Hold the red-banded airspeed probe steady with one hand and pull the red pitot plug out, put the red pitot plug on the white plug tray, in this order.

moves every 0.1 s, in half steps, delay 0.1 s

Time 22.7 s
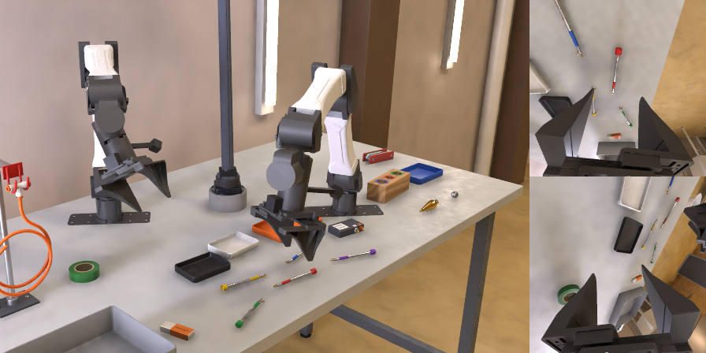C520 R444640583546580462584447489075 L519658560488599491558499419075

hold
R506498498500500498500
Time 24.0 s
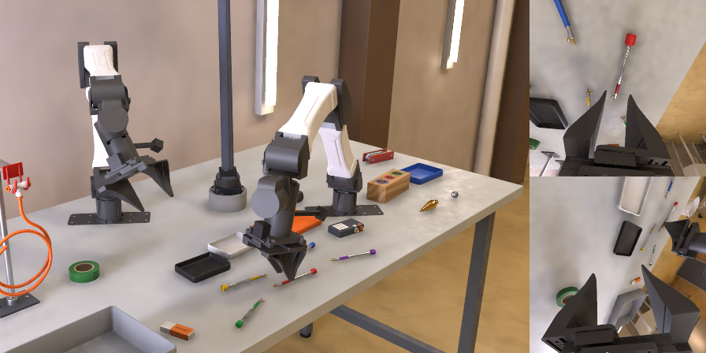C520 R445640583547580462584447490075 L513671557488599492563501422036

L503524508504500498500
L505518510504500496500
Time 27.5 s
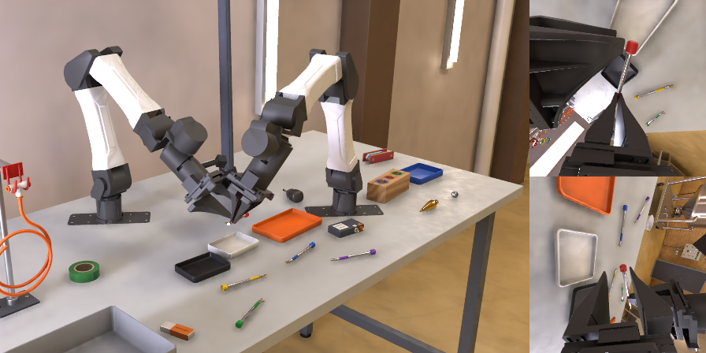C520 R491647595574556464559419497038 L485648574448584486583545467005

R519508491496498498500
R512510495
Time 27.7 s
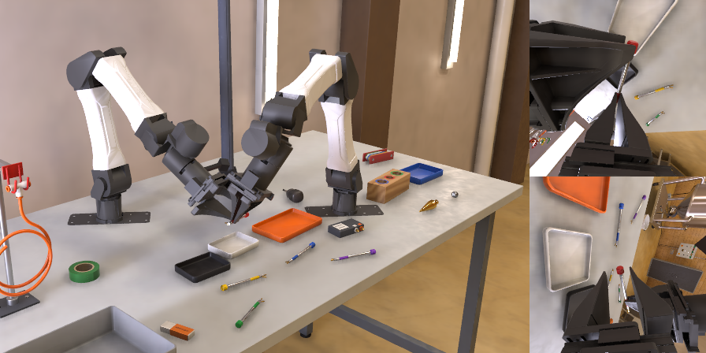C520 R493647593576554463558418498038 L485648574448584486583545467005

R508508497498500502500
R504504498498500502500
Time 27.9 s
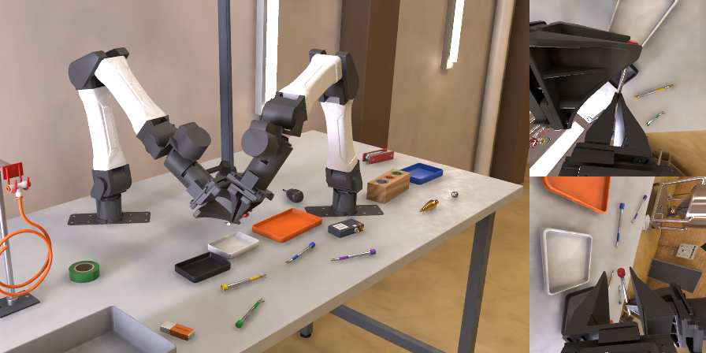C520 R493649593575555464558419497038 L485648574448584486583545467005

hold
hold
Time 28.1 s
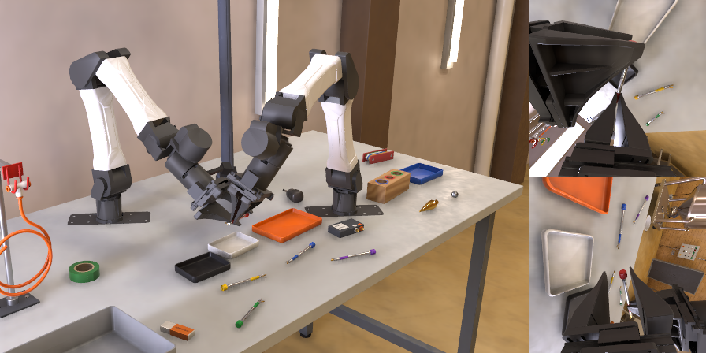C520 R493649594575555464559419498038 L485648574448584486583545467005

R502498496498500500500
hold
R502498496498500500462
R504494498
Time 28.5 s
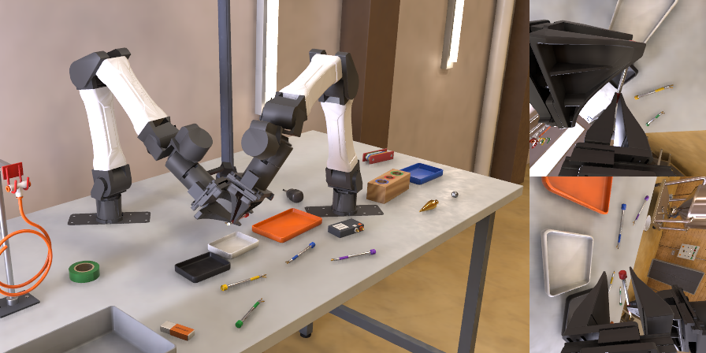C520 R493649594575555464559419497038 L485648574448584486583545467005

R508490499
R502498500
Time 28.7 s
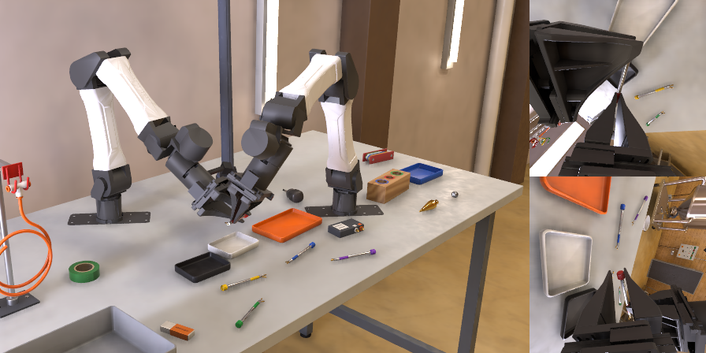C520 R494648593576554464557418498011 L485648574448584485583545467005

hold
hold
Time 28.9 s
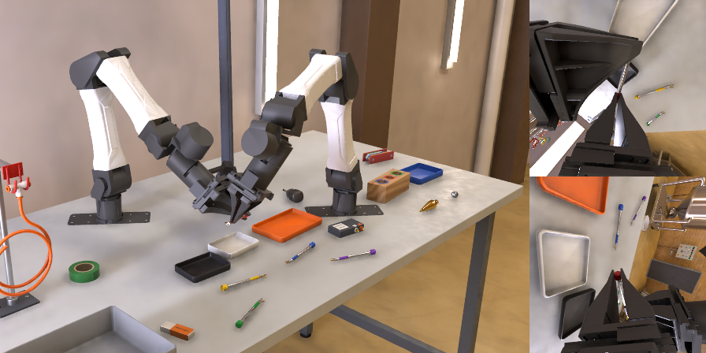C520 R494648593575555464558419498011 L485648574448584485583545467005

R501502508502496502506 L497494490494502500506
R501504518506492502500 L492488475488500503500
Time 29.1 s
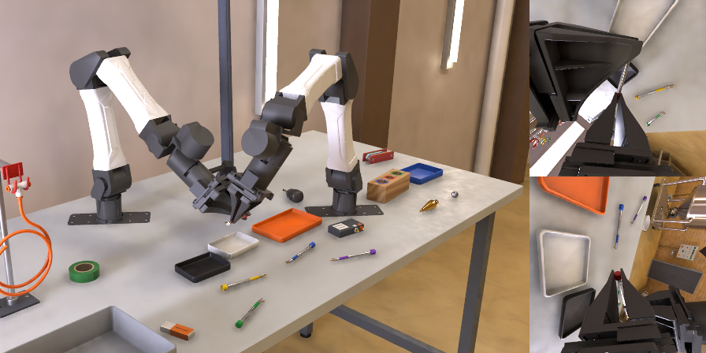C520 R494648594575555464558419498011 L485648574448584486583545467005

R502508530508488503500 L488484463482500505500
R503512542512484503500 L485480453476498506500
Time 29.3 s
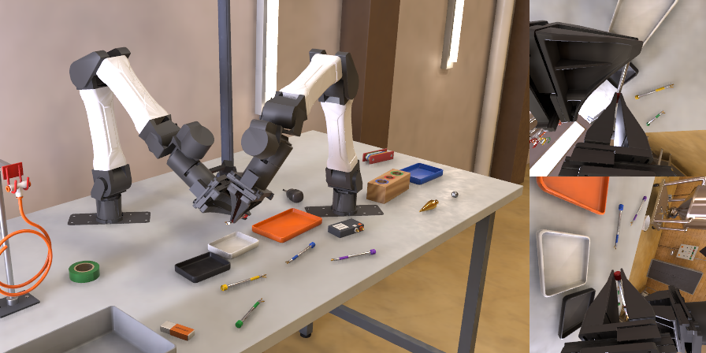C520 R495647594576555464558419498011 L485647574448584485583545467005

R503516552514482505500 L483480449473498508500
R504518560 L481478445471498510500
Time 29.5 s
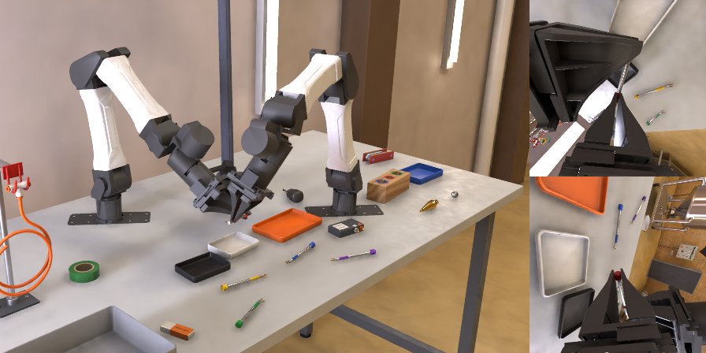C520 R495647594576555465558419499011 L485647574448584485583545467005

R504518562 L481478445
R504518562
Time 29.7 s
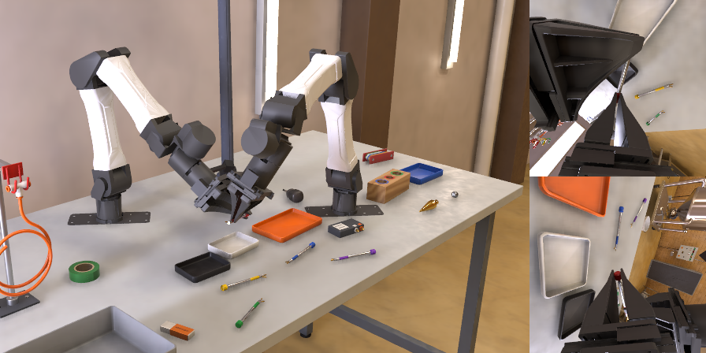C520 R496648597576556466559419499011 L485647573448584484583545466005

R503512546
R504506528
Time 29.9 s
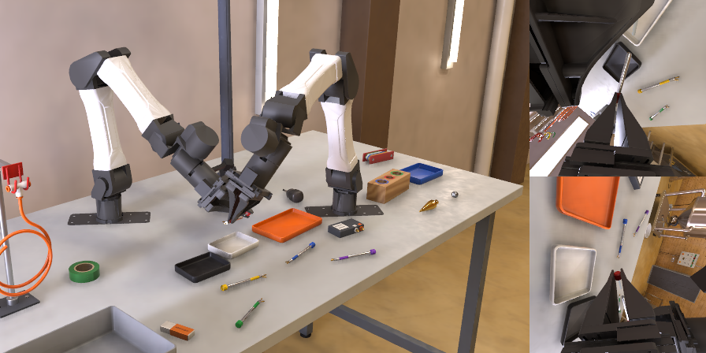C520 R496649602577557472560420500011 L483646569446581478582545463005

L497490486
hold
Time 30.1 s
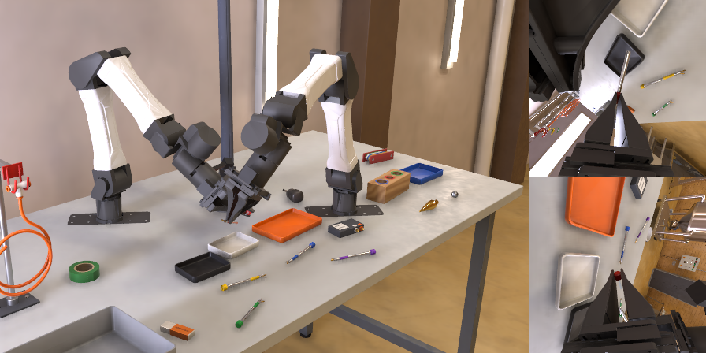C520 R497650604577558474560420500011 L482645568445580477581545463005

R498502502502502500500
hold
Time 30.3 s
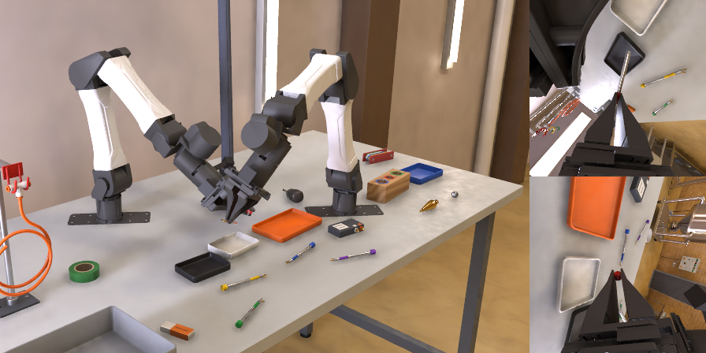C520 R497650605577558474560420499011 L482645568445580476581545463005

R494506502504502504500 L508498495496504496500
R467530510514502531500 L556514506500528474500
